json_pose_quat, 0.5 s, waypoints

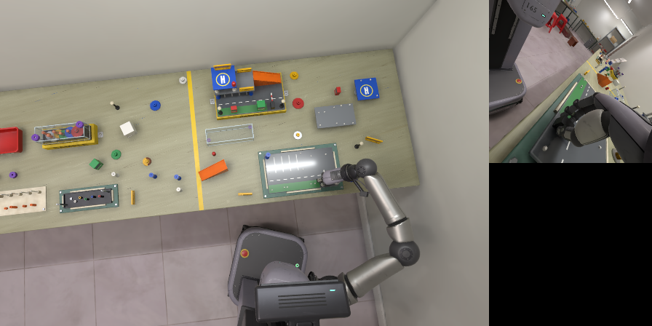R 463 -95 37, -4 0 -100, -33 94 2, 10, tips 13 28 104, 22 50 106, 4 51 105, -8 37 47. Base. Camera 265 185 1319, 16 4 -99, 22 -98 0
{"arm": {"position": [0.463, -0.095, 0.037], "rotation": [0.018, 0.167, -0.986, -0.006], "gripper": 0.010, "thumb": [0.013, 0.028, 0.104], "index": [0.022, 0.050, 0.106], "middle": [0.004, 0.051, 0.105], "ring": [-0.008, 0.037, 0.047]}, "base": [0.000, 0.000, 0.000]}

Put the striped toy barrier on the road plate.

{"arm": {"rotation": [0.015, 0.168, -0.986, -0.005], "gripper": 0.018, "thumb": [0.013, 0.022, 0.104], "index": [0.022, 0.055, 0.105], "middle": [0.004, 0.055, 0.105]}, "base": [0.000, -0.001, 0.000]}
